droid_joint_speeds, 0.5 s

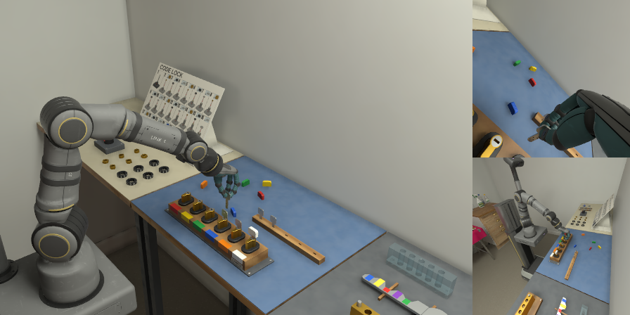R joints 37 5 29 118 4 19 -10, 505 -45 126, 4 -2 -100, 100 -4 4, 0, tips 12 33 104, 18 43 105, 4 45 105. Torso joints 513. Base. Camera -201 -900 823, 58 67 -47, 76 -65 1

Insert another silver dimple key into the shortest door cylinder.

[-0.08, -0.17, 0.05, 0.19, -0.09, -0.06, 0.25, 1.00, 0.000, 0.000, 0.000, 0.000, 0.000, 0.000, 0.000, 0.000, 0.000, 0.000, 0.000, 0.000, 0.000]
